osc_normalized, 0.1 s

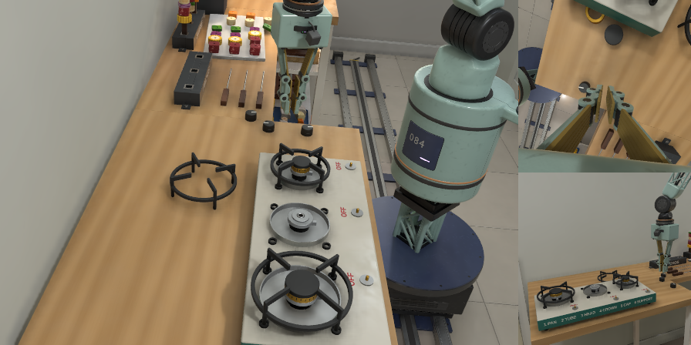R 578 -128 102, 0 -1 -100, 89 -46 0, 10. Base. Camera 1414 718 743, -54 -61 -59, -78 62 7

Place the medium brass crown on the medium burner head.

[0.025, 0.174, 0.002, 0.002, 0.002, -0.073, 0.88, 0.000, 0.000, 0.000]
